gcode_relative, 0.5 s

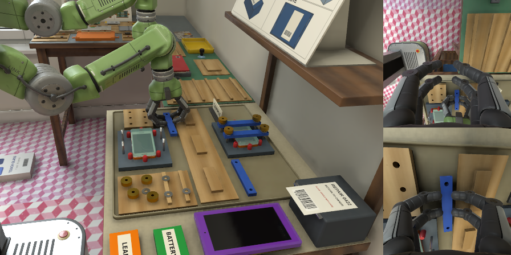R 545 13 12, 12 0 -99, 99 4 12, 15, tips 18 -16 130, 18 15 130, -18 15 130, -18 -16 130. L 500 218 121, 0 0 -100, 100 -4 0, 21, tips 19 19 147, 18 -18 146, -18 -18 146, -18 18 146. Base. Camera 409 -824 512, 21 83 -52, 98 -21 5

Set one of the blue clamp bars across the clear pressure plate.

T1 G91 G1 X-50.9 Y-73.6 Z52.8 A-0.8 B3.1 C43.0 S0.0
